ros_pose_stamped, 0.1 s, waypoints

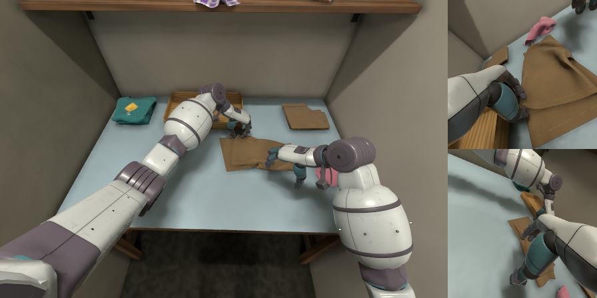R 519 -174 920, 4 3 -100, 67 74 5, 100, tips 21 -2 153, 30 118 154, 6 118 154. L 783 -12 827, -1 1 -100, -22 98 2, 18, tips 21 -39 153, 30 -77 155, 6 -77 154. Base. Camera 123 6 1529, 63 5 -78, 8 -100 0
right_pose: {position: {x: 0.5195, y: -0.1737, z: 0.9201}, orientation: {x: 0.362, y: 0.932, z: 0.022, w: 0.011}}
right_gripper: {position: 0.0997}
right_thumb: {thumb_x: 0.0215, thumb_y: -0.0021, thumb_z: 0.1533}
right_index: {index_x: 0.0296, index_y: 0.1181, index_z: 0.1544}
right_middle: {middle_x: 0.0061, middle_y: 0.1180, middle_z: 0.1544}
left_pose: {position: {x: 0.7826, y: -0.0118, z: 0.8274}, orientation: {x: 0.111, y: -0.994, z: -0.008, w: 0.003}}
left_gripper: {position: 0.0177}
left_thumb: {thumb_x: 0.0212, thumb_y: -0.0389, thumb_z: 0.1533}
left_index: {index_x: 0.0296, index_y: -0.0773, index_z: 0.1547}
left_middle: {middle_x: 0.0057, middle_y: -0.0766, middle_z: 0.1543}
base: {forward: 0.0000, left: 0.0000, turn_left: 0.000}

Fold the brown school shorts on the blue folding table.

right_pose: {position: {x: 0.5196, y: -0.1738, z: 0.9202}, orientation: {x: 0.362, y: 0.932, z: 0.023, w: 0.011}}
right_thumb: {thumb_x: 0.0216, thumb_y: -0.0025, thumb_z: 0.1533}
right_middle: {middle_x: 0.0061, middle_y: 0.1178, middle_z: 0.1544}
left_pose: {position: {x: 0.7828, y: -0.0134, z: 0.8275}, orientation: {x: 0.111, y: -0.994, z: -0.008, w: 0.003}}
left_gripper: {position: 0.0018}
left_thumb: {thumb_x: 0.0228, thumb_y: -0.0543, thumb_z: 0.1488}
left_index: {index_x: 0.0296, index_y: -0.0669, index_z: 0.1517}
left_middle: {middle_x: 0.0057, middle_y: -0.0729, middle_z: 0.1528}
base: {forward: 0.0001, left: -0.0002, turn_left: 0.000}
